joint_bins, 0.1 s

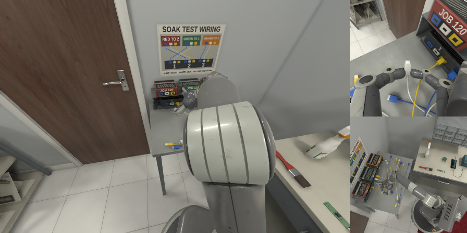R joints -75 22 -70 102 42 82 -34, 575 344 115, 13 63 -77, 99 -14 6, 10, tips 0 -19 157, 30 126 155, 0 14 160, -30 125 157. Torso joints 501. Base. Head 17 41. Camera 37 207 559, 71 20 -67, 28 -96 2

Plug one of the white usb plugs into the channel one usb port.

121 132 123 130 136 118 141 0 128 128 128 128 128 128 128 128 128 128 128 128 128 128 128 128 128 128
